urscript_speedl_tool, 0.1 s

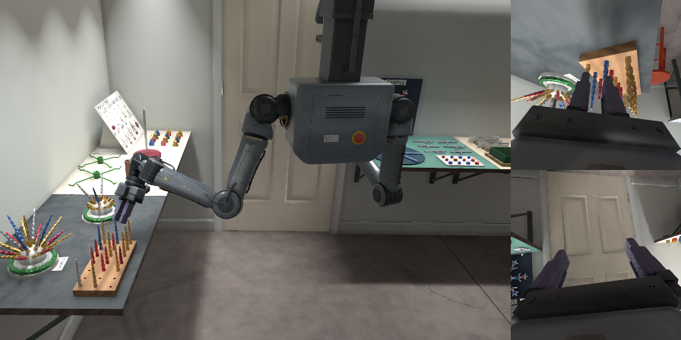R 378 683 1939, -23 63 74, -95 3 -32, 94. L -453 738 1280, -31 81 -51, 85 -1 -53, 23. Base. Camera 1594, 1 39 92, 100 -3 0

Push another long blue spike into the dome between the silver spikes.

speedl(in_tool([0.000, 0.000, 0.000, 0.00, 0.00, 0.00]), a=5) # right
rq_move(0) # right
speedl(in_tool([-0.039, 0.048, 0.117, -0.05, 0.08, -0.11]), a=5) # left
rq_move(193) # left
set_base([0.000, 0.000, 0.00])
